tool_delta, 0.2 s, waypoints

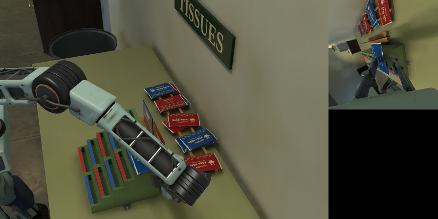R -22 808 772, -26 60 76, 19 80 -57, 42. Base. Camera 971, 0 61 79, 100 1 0

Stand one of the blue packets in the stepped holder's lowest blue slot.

R501498504503500500500 B500500500
